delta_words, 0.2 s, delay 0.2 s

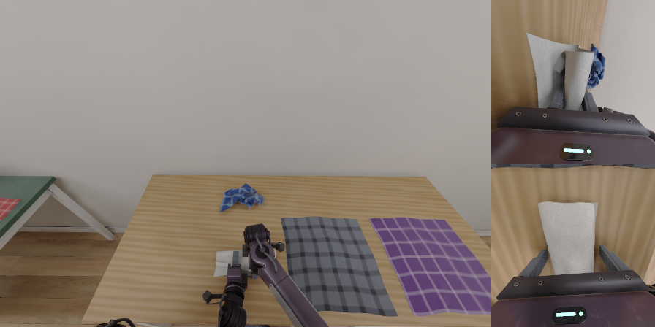R 34 791 241, 0 100 -6, 0 -6 -100, 102. L -38 783 249, 0 41 91, 1 -91 41, 29. Base. Head 0 45. Camera 1635, 0 71 71, 100 0 0

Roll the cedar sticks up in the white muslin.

R down 6 near 1 tipaway 0 close 3 L right 0 tipaway 0 close 4 B500500500 E500500
